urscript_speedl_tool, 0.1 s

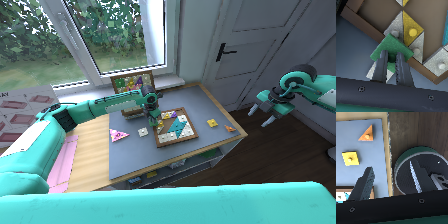R 415 409 316, 0 100 -1, 43 -1 -90, 60. L -93 566 421, 0 100 -1, 70 -1 -71, 13. Base. Head -2 49. Camera 1401, 0 75 66, 100 0 0

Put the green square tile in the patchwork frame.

speedl(in_tool([0.000, 0.000, 0.000, 0.00, 0.00, 0.00]), a=5) # right
rq_move(115) # right
speedl(in_tool([0.156, -0.085, 0.024, 0.00, 0.00, 0.00]), a=5) # left
rq_move(236) # left
set_base([0.000, 0.000, 0.00])
set_head([0.00, 0.00])
